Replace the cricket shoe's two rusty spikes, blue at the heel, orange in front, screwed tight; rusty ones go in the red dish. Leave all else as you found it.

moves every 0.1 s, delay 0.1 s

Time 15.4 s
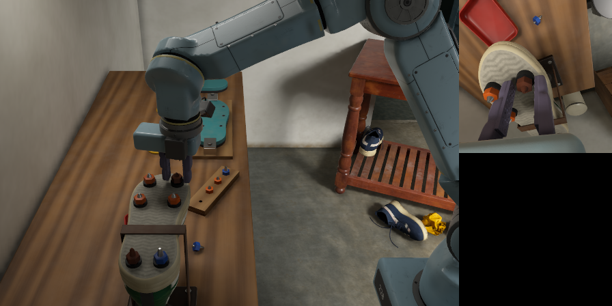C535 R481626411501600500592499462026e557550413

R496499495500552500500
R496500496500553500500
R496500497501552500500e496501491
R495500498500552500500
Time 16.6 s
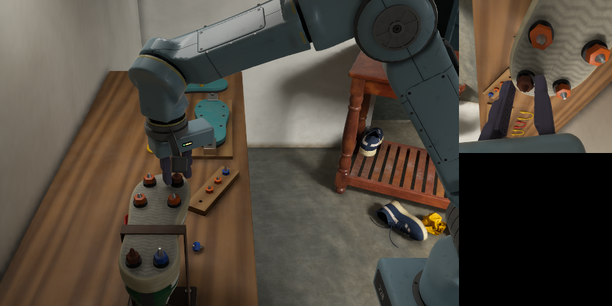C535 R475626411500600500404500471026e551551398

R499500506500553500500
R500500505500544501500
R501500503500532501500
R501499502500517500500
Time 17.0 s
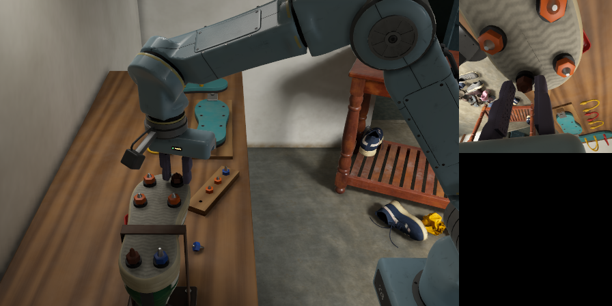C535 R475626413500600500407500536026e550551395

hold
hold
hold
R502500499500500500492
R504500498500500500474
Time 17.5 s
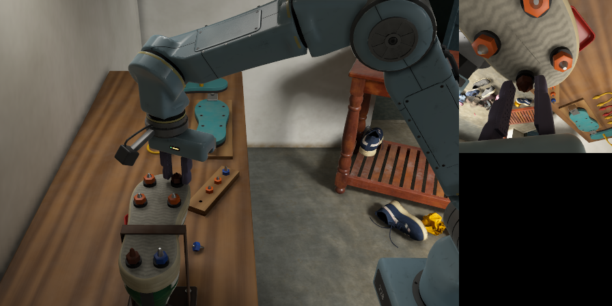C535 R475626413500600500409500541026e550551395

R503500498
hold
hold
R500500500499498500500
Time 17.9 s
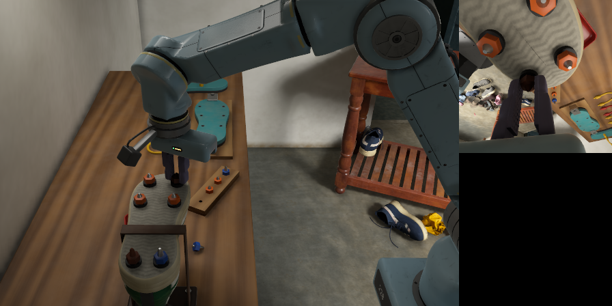C535 R476626413500600500409500541016e551551394

R500500499499487500500
R500500498500473500500
R500500497500459500500e503499511
R500500496500451500500
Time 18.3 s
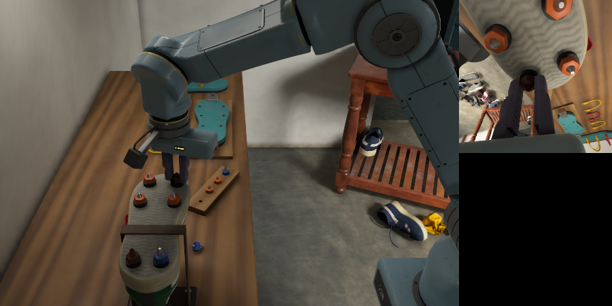C535 R476626412500600500401500512016e552550397

R501500496500448500500
R502500496500446500500
R503500497500445499500
R503500497501446499500
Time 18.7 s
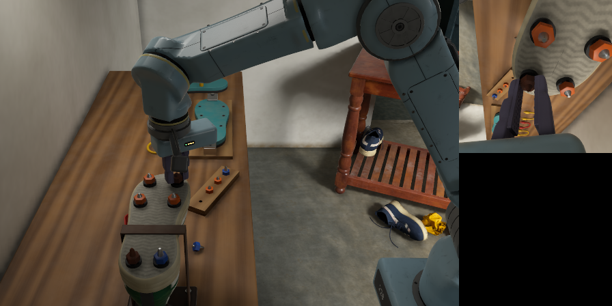C535 R476626411500600500423500437016e553550402

R504500498500446500500
R504500499500446500500
R504500500501447500500
R504500500501448500500
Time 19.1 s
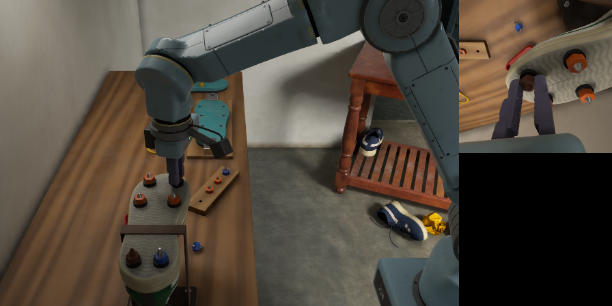C535 R477626410500600500494500400016e555550406

R504500501500449500500
R504500502500447500500e504500514
R503500502501448500500e503501514
R503500503501448500500
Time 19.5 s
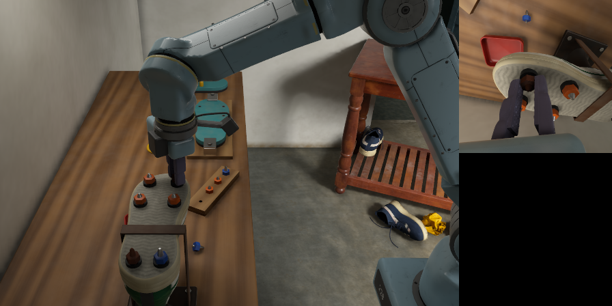C535 R479626410500600499567500426016e556550411

R502500503500449500500
R502500504500448500500
R501500504501449500500
R500500504500449500500
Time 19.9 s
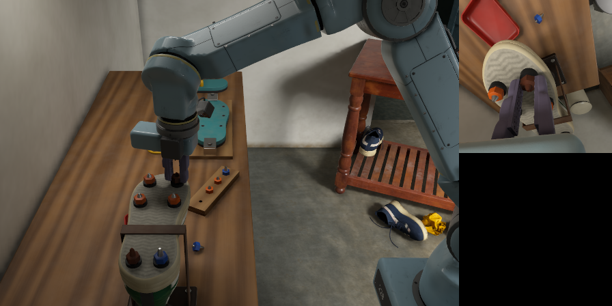C535 R480626412500600500600500496016e557551416

R500500503500454500500
R500500503500464501500
R500500502500476500500
R500500501500490500500
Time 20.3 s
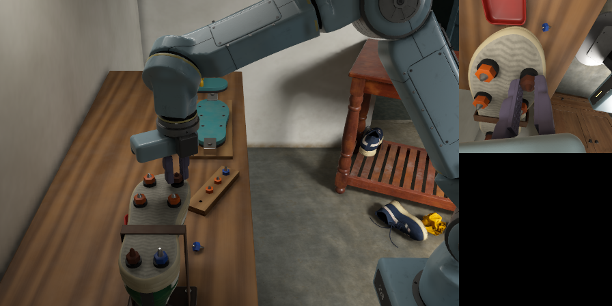C535 R479626413500600500584500555016e557552420

R500500500500498500510
hold
hold
hold
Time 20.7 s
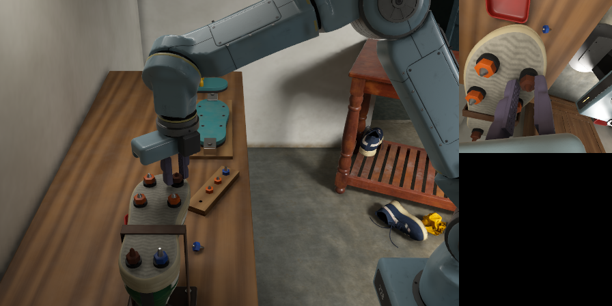C535 R479626413500600500581500559026e557552420

R501500500500506500500
R504500501500515500500
R504500499500527500500
R503500497500539500500
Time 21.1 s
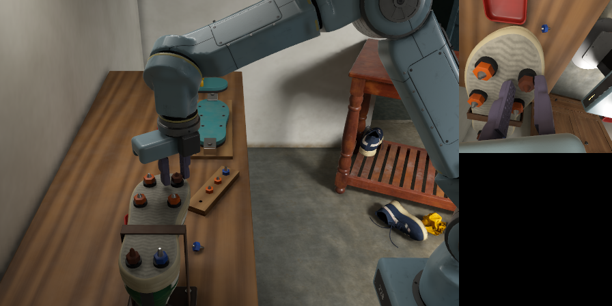C535 R480626413500600500589500545026e558551419

R501500495500548500500
R500499495500550500500e500497490
R499500494500550500500
R498501495500551500500
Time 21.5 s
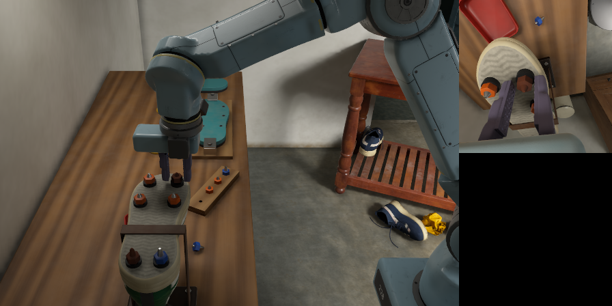C535 R481626411500600500597500476026e558550414

R497500495500553500500
R496499496500552500500
R495500497500554500500
R495500497500553500500
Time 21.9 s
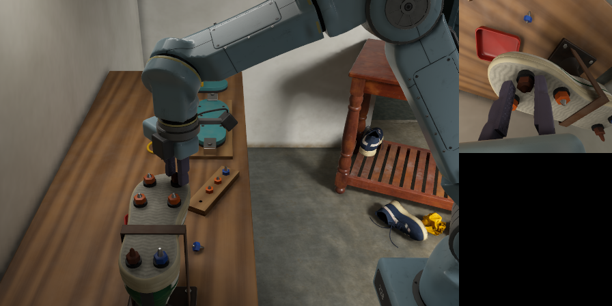C535 R479626409500600500550500413026e556549408

R495500499500552500500
R494500500500553500500
R494500501500553500500
R495500503500554500500
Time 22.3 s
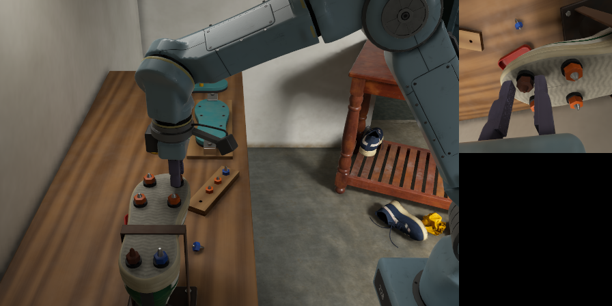C535 R477626409500600500472500404026e554550403

R496500503500555500500
R496501504500556500500e495502494
R497501505500555500500
R498500507500555500500
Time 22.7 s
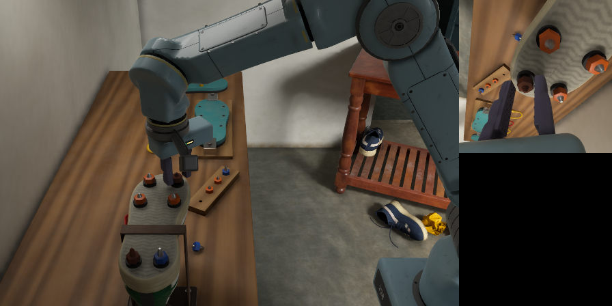C535 R475626410500600500410500456026e552551399

R499500505499555500500
R500500505499547501500
R501500504500535500500
R501500502500521500500
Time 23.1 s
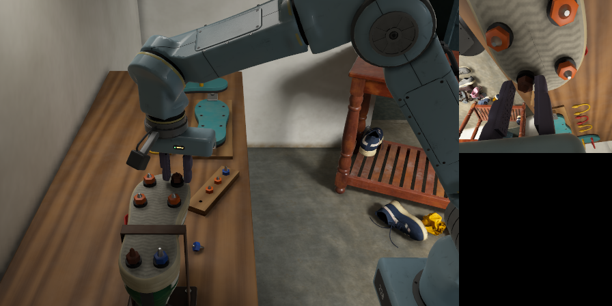C535 R475626413500600500404500530026e551551396

hold
hold
hold
R502499499501500500492
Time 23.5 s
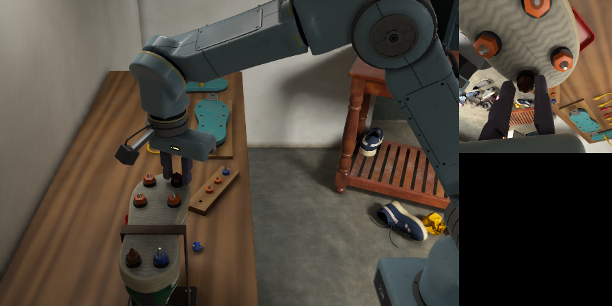C535 R475626413500600500409500541026e551551395

R503499499501500500474
hold
hold
hold
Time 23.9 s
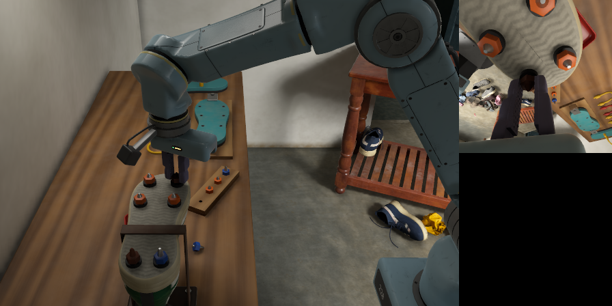C535 R476626413500600500409500541016e551550395

R500500500500497500500
R500500499500486500500
R500500499500473500500
R500500498500461499500
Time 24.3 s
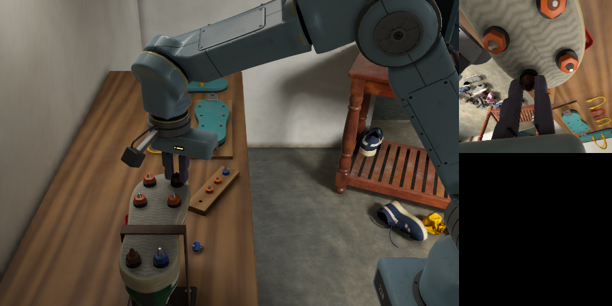C535 R476626412500600500402500520016e552550396

R500500497500451499500
R501500497500447500500
R501500497501445500500
R502500497501446499500
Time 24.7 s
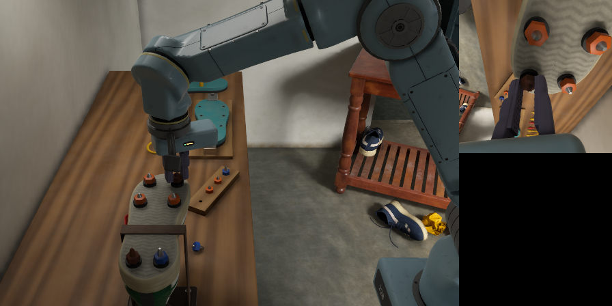C535 R476626411500600500417500445016e553550400

R503500498501446499500
R503500498500445500500
R504499499500445500500
R504500500501446500500
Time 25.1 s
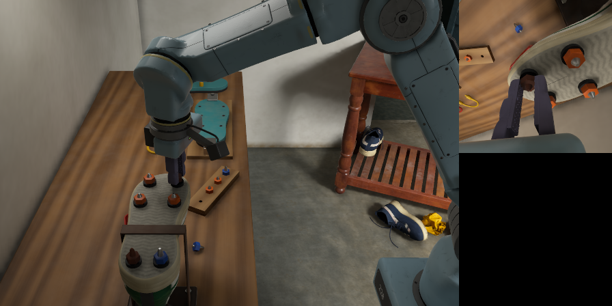C535 R477626410500600499484499401016e554549405

R504500501501448500500e504500513
R503500501501448500500
R503500502501449500500
R503500502500448500500
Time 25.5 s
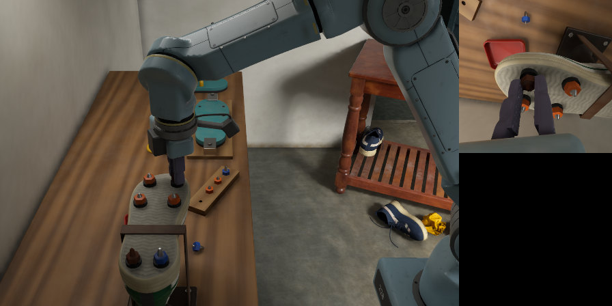C535 R479626410500600500559500419016e556550410

R502500503500447500500
R502500503501449500500
R501500504501449500500
R501500504500448500500
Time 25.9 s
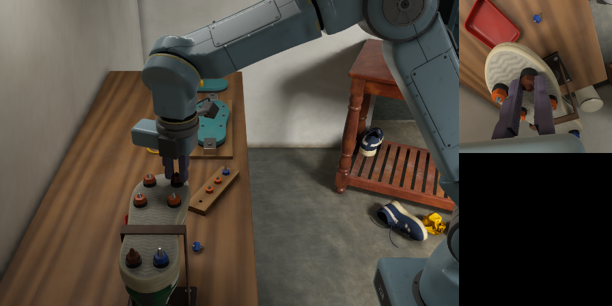C535 R480626411500600500599500485016e557550415

R500500504500448500500
R500500503500454500500
R499500503500463500500
R500499502500477500500e500503509
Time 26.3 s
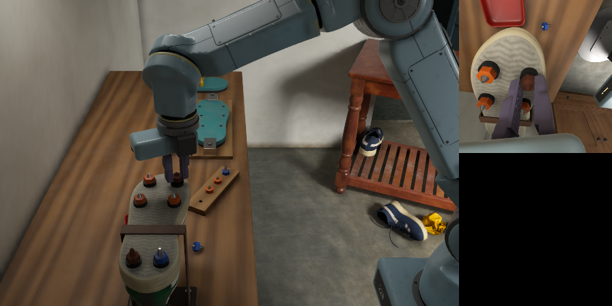C535 R479626413500600500586500551016e557552419

R500498501500490500500
R500497500
hold
hold
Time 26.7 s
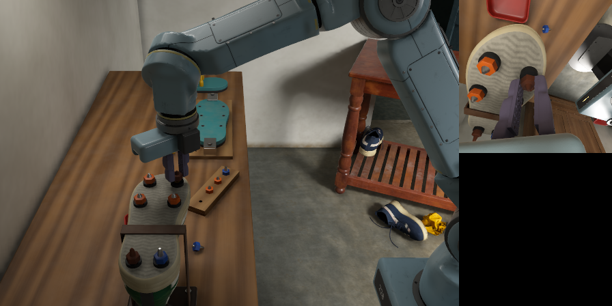C535 R479625413500600500581500559016e557552421

hold
R498491502499501500500
R495482506498501499500
R485485517497502497500
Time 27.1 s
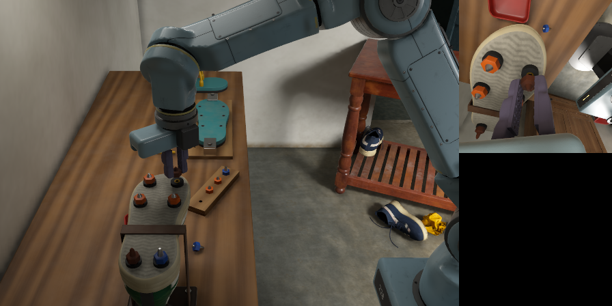C535 R478621414501600499581500558016e557552421

R475496527496503494500
R468512534494504492500
R468525533492505492500
R472539527492505491500
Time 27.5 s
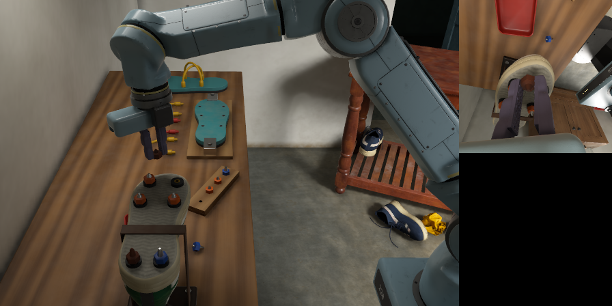C535 R466624427511599489585497553016e541567428

R479549518492505491500
R488555506493504491500
R496556499494504492500
R499555493494504493500
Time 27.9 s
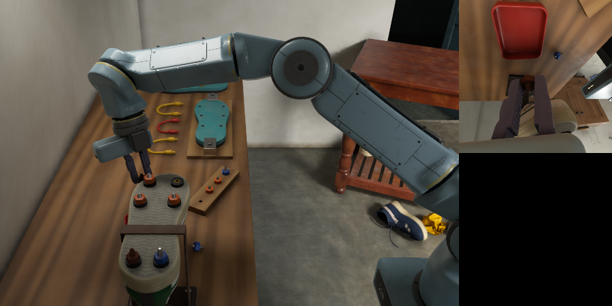C535 R460647431523595477587491548016e528587432

R501549492495503494500
R500538494497502496500
R499524498499501498500
R500511500
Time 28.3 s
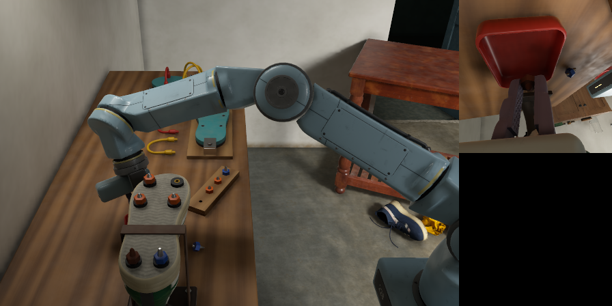C535 R460664429528592471588487546016e524597434

R500503500
hold
hold
R501506499
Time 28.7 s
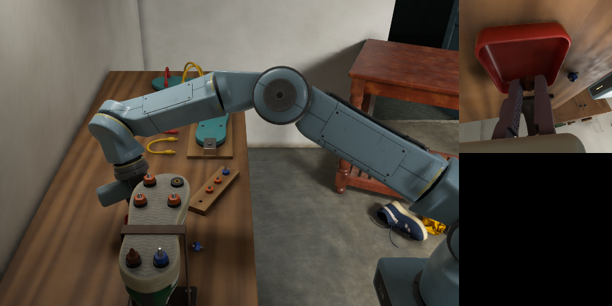C535 R460664429528592471588487546016e524597434

R501513499
R500515499
R500512500
R500509500
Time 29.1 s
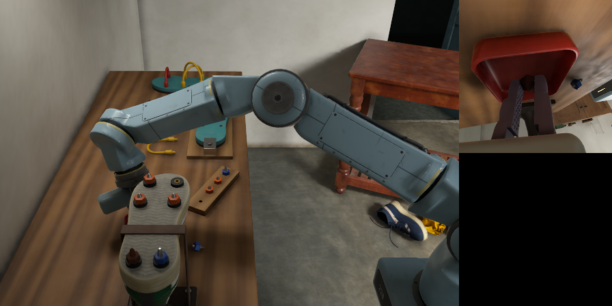C535 R460670429528592471588487546016e523599435

R500506500
hold
hold
R500501500499500499510
hold
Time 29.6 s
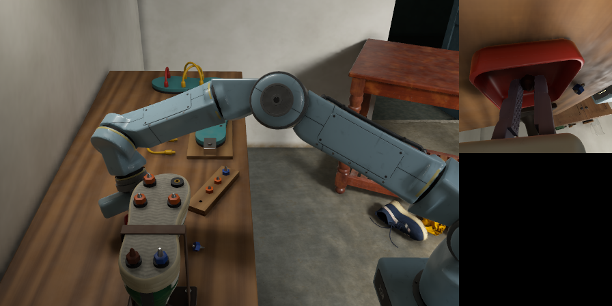C535 R460671429528592471588487546016e523600435

R500501500500500500500
hold
hold
R502499501
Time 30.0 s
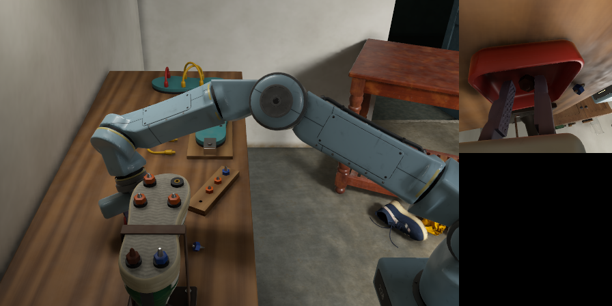C535 R460672428528591471588487546026e523600435

R504497502
R503487502e505493503
R502475502501501500500e507487501
R507471507503503501500
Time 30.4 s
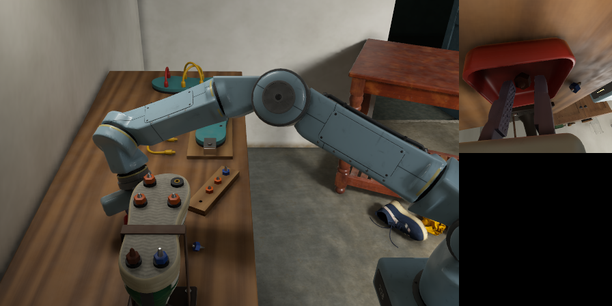C535 R461667429528591471588487546026e525597436

R516472515506506503500
R527478526510510505500
R534484534512513507500
R538493538513515508500
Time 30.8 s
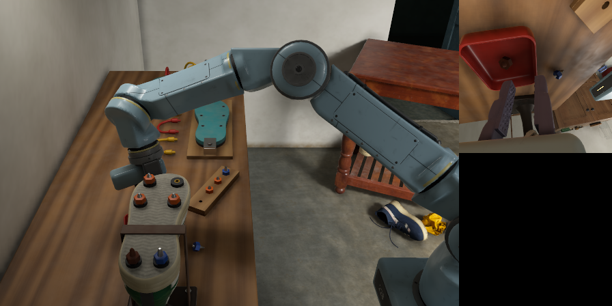C535 R470657438520596479593487534026e539579441

R539501538513515508500
R538508536512514508500
R535513534510512508500
R526515526507509506500
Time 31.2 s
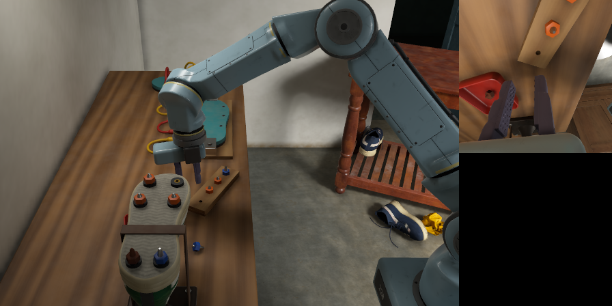C535 R487658454505600495599495510026e555566443

R516514517504505504500
R507509507502502502500
hold
hold
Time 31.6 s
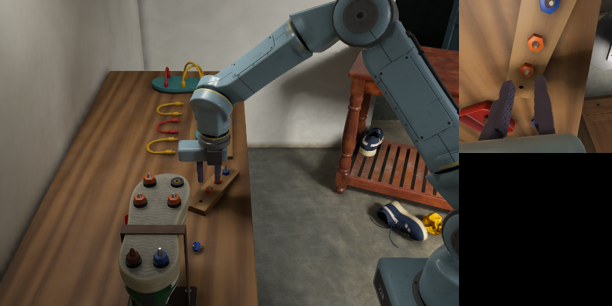C535 R493663460500600500600500503026e558565445

hold
R500507500
R499513499
R499514499
